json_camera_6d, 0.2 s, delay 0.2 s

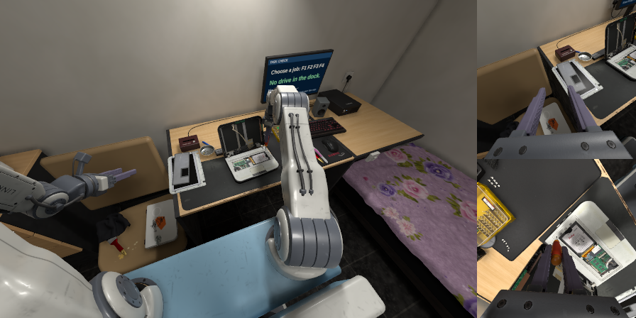R 164 -116 907, 0 67 75, -47 66 -59, 19. L -419 47 590, 7 -18 98, 100 7 -6, 45. Camera 726, 0 -66 -75
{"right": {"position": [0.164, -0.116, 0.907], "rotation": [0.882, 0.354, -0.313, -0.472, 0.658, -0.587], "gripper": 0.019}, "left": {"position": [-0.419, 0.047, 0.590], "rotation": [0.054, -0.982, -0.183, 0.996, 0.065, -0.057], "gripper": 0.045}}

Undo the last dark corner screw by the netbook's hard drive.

{"right": {"position": [0.166, -0.116, 0.907], "rotation": [0.010, 0.747, -0.665, -1.000, 0.005, -0.009], "gripper": 0.000}, "left": {"position": [-0.419, 0.047, 0.590], "rotation": [0.054, -0.982, -0.183, 0.996, 0.065, -0.057], "gripper": 0.045}}
